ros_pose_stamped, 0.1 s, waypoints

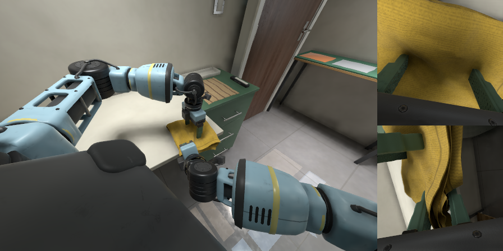R 411 255 16, 46 70 -55, -14 -55 -82, 23. L 510 306 21, -1 -2 -100, -31 -95 2, 90. Base. Head 42 45. Camera 203 54 438, 52 47 -71, 67 -74 0
right_pose: {position: {x: 0.4114, y: 0.2550, z: 0.0158}, orientation: {x: -0.863, y: 0.174, z: -0.177, w: 0.440}}
right_gripper: {position: 0.0229}
left_pose: {position: {x: 0.5105, y: 0.3065, z: 0.0209}, orientation: {x: 0.988, y: -0.157, z: -0.004, w: 0.010}}
left_gripper: {position: 0.0901}
base: {forward: 0.0000, left: 0.0000, turn_left: 0.000}
head: {pan: 0.734, tilt: 0.786}

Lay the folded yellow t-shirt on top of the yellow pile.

right_pose: {position: {x: 0.4115, y: 0.2552, z: 0.0148}, orientation: {x: -0.862, y: 0.181, z: -0.174, w: 0.441}}
right_gripper: {position: 0.0158}
left_pose: {position: {x: 0.5101, y: 0.3065, z: 0.0189}, orientation: {x: 0.988, y: -0.154, z: -0.002, w: 0.009}}
base: {forward: 0.0006, left: -0.0007, turn_left: 0.000}
head: {pan: 0.731, tilt: 0.786}
